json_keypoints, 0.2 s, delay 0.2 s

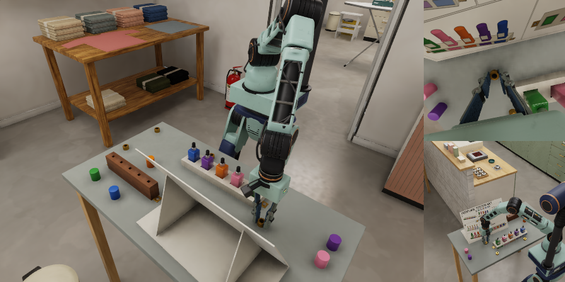R 473 317 26, 0 1 -100, 1 -100 -1, 24. Base. Camera 994 540 701, -63 -52 -58, -65 76 2
{"arm": {"points": [473.0, 315.8, 146.3, 472.7, 338.6, 26.4, 473.2, 294.5, 26.1]}, "base": [0.0, 0.0, 0.000]}

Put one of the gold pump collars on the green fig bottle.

{"arm": {"points": [473.0, 315.8, 149.3, 472.8, 332.8, 29.4, 473.1, 300.3, 29.2]}}
